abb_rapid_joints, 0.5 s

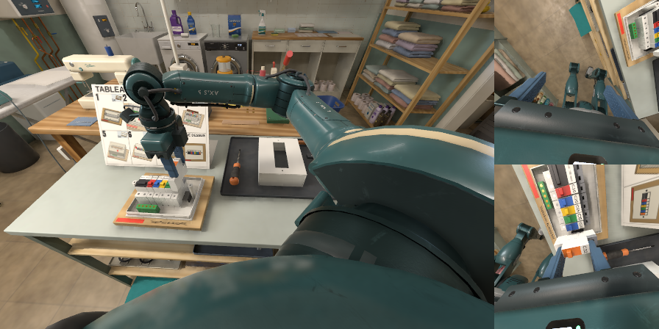R joints 86 40 -78 104 -91 100 22, 452 -160 170, 0 1 -100, 66 -75 0, 44. L joints 119 45 -84 116 -60 104 -104, 341 161 326, 0 0 -100, 0 -100 0, 110. Torso joints 364. Base. Head -45 44. Camera 87 -58 495, 51 -51 -70, -71 -71 0
T_ROB_R: MoveAbsJ [86.0,40.4,-77.9,103.6,-90.7,99.7,21.7], vmax, fine, tool0;
T_ROB_R: g_MoveTo 43.9;
T_ROB_L: MoveAbsJ [118.6,45.4,-83.8,116.0,-59.5,104.0,-104.4], vmax, fine, tool0;
T_ROB_L: g_MoveTo 110.0;
Set_torso [364.1];
Set_base [0.0,0.0,0.0];
Set_head [-45.1,44.3];

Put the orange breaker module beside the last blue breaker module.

T_ROB_R: MoveAbsJ [80.7,41.1,-80.7,104.0,-96.1,94.4,20.9], vmax, fine, tool0;
T_ROB_R: g_MoveTo 34.1;
